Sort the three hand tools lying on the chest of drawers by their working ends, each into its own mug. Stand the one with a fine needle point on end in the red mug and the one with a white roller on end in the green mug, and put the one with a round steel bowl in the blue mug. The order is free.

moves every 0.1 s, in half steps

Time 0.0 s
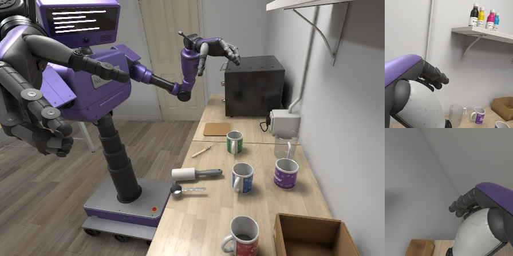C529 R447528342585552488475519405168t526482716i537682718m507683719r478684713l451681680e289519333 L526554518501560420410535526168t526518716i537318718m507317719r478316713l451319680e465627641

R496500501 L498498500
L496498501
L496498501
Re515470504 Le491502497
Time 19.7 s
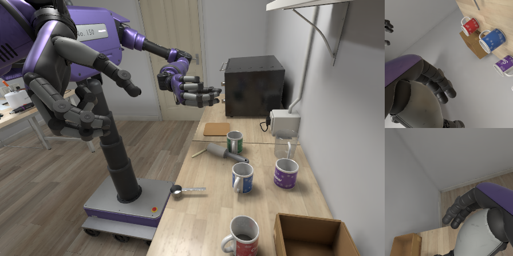C529 R453535346578560483455535418082t527525718i541631719m511635719r483570616l463569605e323520323 L517575463597501477523500597060t526461718i541375719m511375719r483430616l463432604e470560632

R505506505508506501500t500510500i500495500m500488500e540482500 L500488528
R505504507509506503500t500510500i500495500m500495500e542482499 L498486529
R503504508509506503500t500511500m500495500e545484501 L498488529
R505504507511506502500t500502499i500496499l500500499e543482501 L499486531
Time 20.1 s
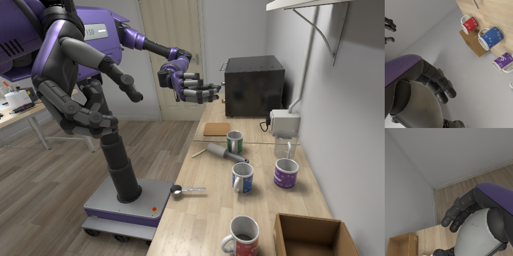C529 R455537348576562481449539423056t527539718i541621720m511622719r483570616l463569605e327514323 L517573470597501477523500597060t526461718i541375719m511375719r483430616l463432604e470558638

R507508507511508502500t500508498i500494499m500493498r500501496l500500496e547482503 L499484535
R507506509511508504500t500502500i500499500m500499500r500501500l500500499e553484504 L500482538
R506508511511508504500t500509499i500498500m500497499r500500498l500500498e554482506 L500484540
R508506511513510504500t499499501i500503501m500503501r500500502l500500502e551486504 L500484540
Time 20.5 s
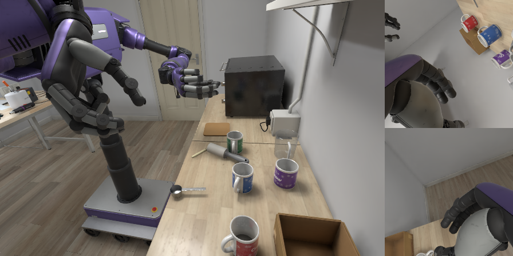C529 R456539349574565481444543429047t527544717i541617719m511618719r483571614l463569603e332508323 L517570477597501477523500597060t526461718i541375719m511375719r483430616l463432604e469556646

R512510512515512504500t499499501e558480507 L500478549
R517516516519518507500e572480509 L501474569
R524518521523522506500t500499500e579482512 L504466588
R528520524526524508500l501500500e583486515 L504464599
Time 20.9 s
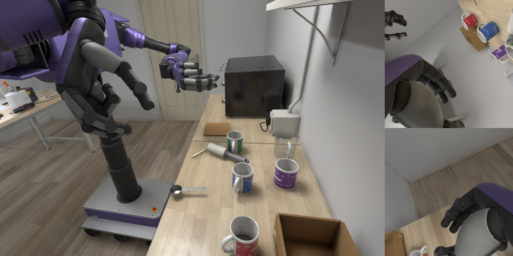C529 R460543352568570480432550446050t526544718i541619720m511620719r483571615l462569604e341503324 L518565491597501477523500597060t526461718i541375719m511375719r483430616l463432604e468551660

R528522524528524508500e582490517 L504458599
R526526522528524508500 L503462593
R525528520528524508500 L503468585
R530526522528526508500 L503472572
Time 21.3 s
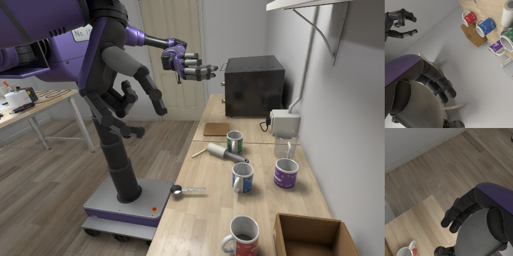C529 R466549357559579482420553471050t526544718i541619720m511620719r483571615l463569604e353502327 L519557511597501476524500597060t526461718i541375719m511375719r483430616l463432604e461542682

R530526522527526506500e549440516 L503478556e482478541
R527526520527524506500e539422516 L501488530
R525526518529528505500e539442516
R529528520533530507500e552478520
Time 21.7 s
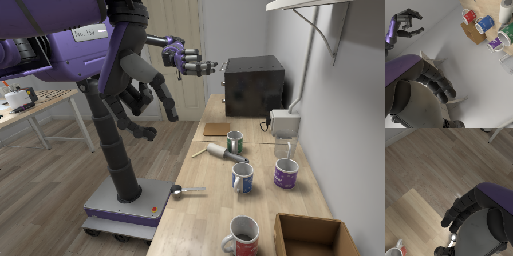C529 R472555362551585486414551498050t526544718i541619720m511620719r483571615l463569604e360493329 L519554519597501477523500597060t526461718i541375719m511375719r483430616l463432604e457538689

R531528519531526505500
R527528520529524504500
R524526523527526504500
R524526521525526504500
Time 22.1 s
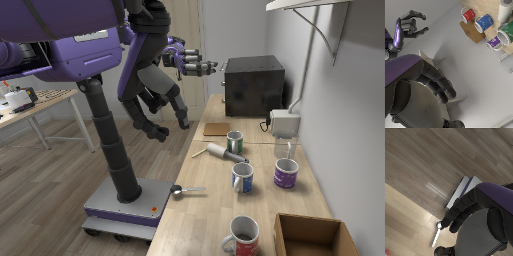C529 R478562367543590495414543527050t526544718i541619720m511620719r483571615l463569604e367495332 L519554519597501478522500597060t526461718i541375719m511375719r483430616l463432604e458539688

R529528520525526504500
R529532520525526504500
R528532522525526502500
R526530524525528502500
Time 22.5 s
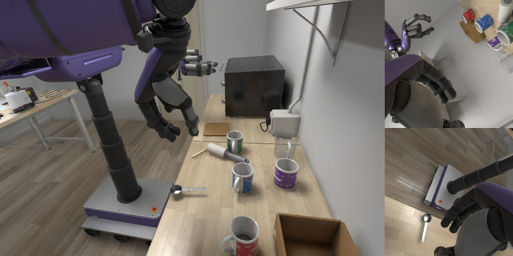C529 R485568372537593503420530552050t526544718i541619720m511620719r483571615l463569604e373499334 L520555519597501478522500597060t526461718i541375719m511375719r483430616l463432604e458539688

R526528522525528502500
R528530524523528502500
R530534524523528502500
R530532526523530504500
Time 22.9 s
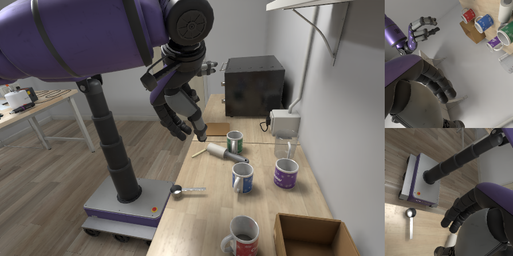C529 R491574377533594512432515572050t526544718i541619720m511620719r483571615l463569604e377505336 L519555519597501478522500597060t526461718i541375719m511375719r483430616l463432604e458539688

R530532526523530504500
R531532528521530505500
R531534530519530505500
R533532529519532505500
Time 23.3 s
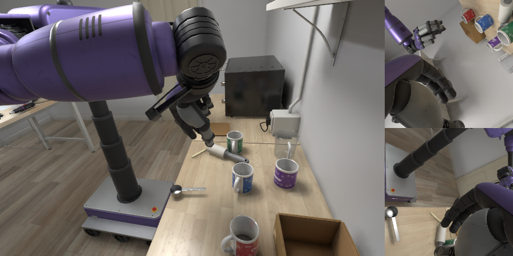C529 R498581384529594519451497587050t526544718i541619720m511620719r483571615l463569604e380511338 L519554519597501478522500597060t526461718i541375719m511375719r483430616l463432604e458539688

R533532531519532505500
R534532533517532505500
R536532537517534505500
R539532538515534508500
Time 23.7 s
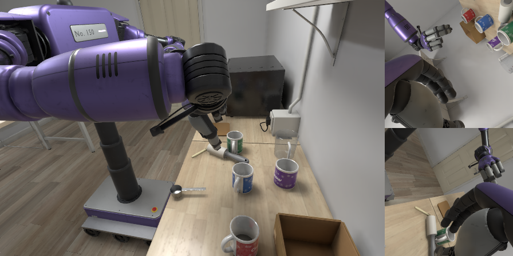C529 R507588391527593525474482595050t526544718i541619720m511620719r483571615l463569604e382517340 L519554519597501478522500598060t526461718i541375719m511375719r483430616l463432604e458539688

R539532540514534510500
R541530544510534511500
R544530546506534511500
R549526551504534514500
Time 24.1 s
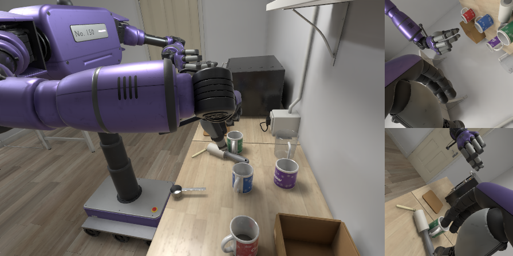C529 R515594399523594526498474596050t526544718i541619720m511620719r483571615l463569604e386522343 L519554519598501478522500598060t526461718i541375719m511375719r483430616l463432604e458539688

R551526555501532516500
R553524556497530519500
R552522557493530517500
R547520553492528515500
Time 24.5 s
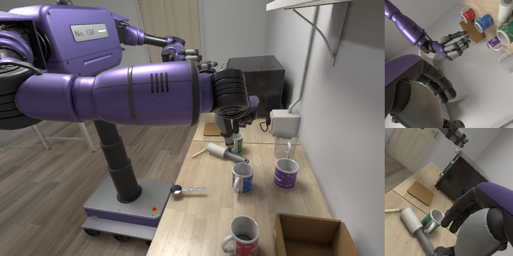C529 R527600411510597521527477593050t526544718i541619720m511620719r483571615l463569604e397521350 L519555519598501478522500598060t526461718i541375719m511375719r483430616l463432604e458539688

R535516543494522511500
R518506522496512503500
R503500506497504496500
hold
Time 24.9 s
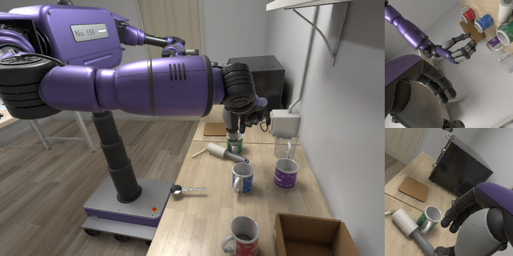C529 R533603417504598518538482591050t526544718i541619720m511620719r483571615l463569604e403520355 L520555519598501478522500598060t526461718i541375719m511375719r483430616l463432604e458539688

hold
R494500501 L496498501
hold
hold
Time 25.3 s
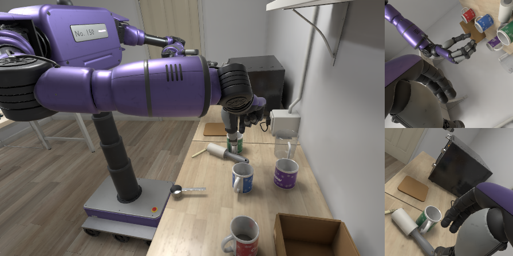C529 R532603416506598518538481591050t526544718i541619720m511620719r483571615l463569604e401520354 L519554519598501478522500598060t526461718i541375719m511375719r483430616l463432604e458539688

L496500499
hold
hold
R498498500 L496498501
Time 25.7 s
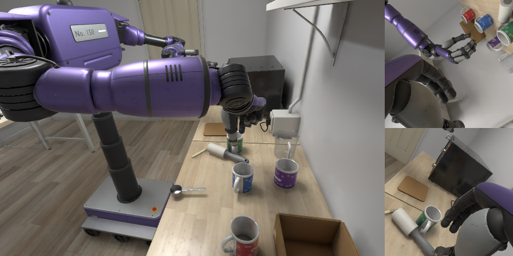C529 R532603416506598518538481591050t526544718i541619720m511620719r483571615l463569604e401520354 L519555519598501478522500598060t526461718i541375719m511375719r483430616l463432604e458539688

R498498500t500501500m500499500
R505510507499504504500
R515530518498512511500
R525550530495520519500
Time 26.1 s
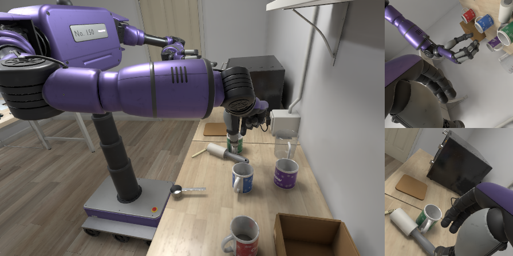C529 R534607418501599517544484588049t526544718i541619720m511619719r483571615l463569604e404521356 L519555519598501478522500598060t526461718i541375719m511375719r483430616l463432604e458539688

R530562538493524521500
R533568539493524521500 L498498500
R530578538493524519500
R523584531492522513500
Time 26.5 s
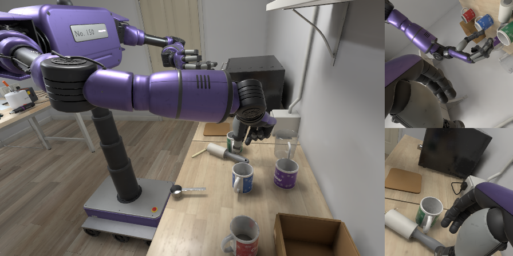C529 R540621425487598516558495581049t526545718i541619720m511619719r483571615l463569604e416524370 L519555519598501478522500598060t526461718i541375719m511375719r483430616l463432604e458539688

R512590524493516507500
R502580514
R495566509497504496500
R493550505
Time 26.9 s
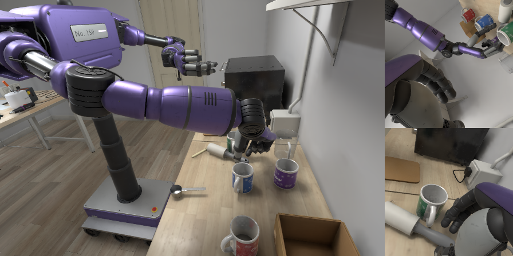C529 R542640428482597515564501577049t526545718i541619720m511619719r483571615l463569604e421532380 L519555519598501478522500598060t526461718i541375719m511375719r483430616l463432604e458539688

R493536505
R494518501
R496502501497500496500
hold
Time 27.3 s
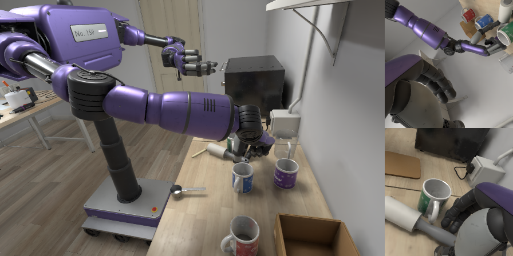C529 R542644429483598514564500577049t526545718i541619720m511619719r483571615l463569604e420535380 L519555519597501478522500597060t526461718i541375719m511375719r483430616l463432604e458539688

hold
R496496499
hold
hold
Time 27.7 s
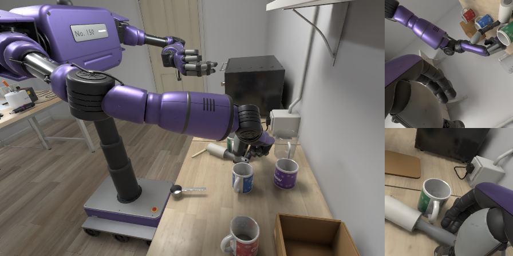C529 R542644428484598513564500577049t526545718i541619720m511619719r483571615l463569604e420535379 L519555519597501478522500597060t526461718i541375719m511375719r483430616l463432604e458539688

R494494501
hold
hold
hold
Rt500504500i500494500m500495500
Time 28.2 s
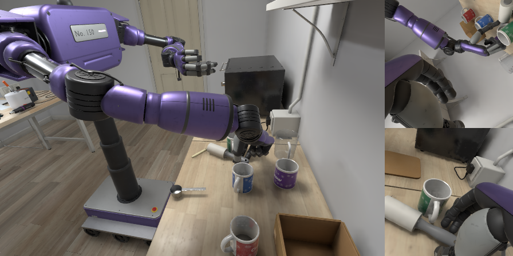C529 R541644428484598513564500577049t526545718i541619720m511619719r483571615l463569604e420535379 L519555519597501478522500598060t526461718i541375719m511375719r483430616l463432604e458539688

hold
Rt500504500i500494500m500495500
Rt500504500i500494500m500495500
Rt500504500i500494500m500495500
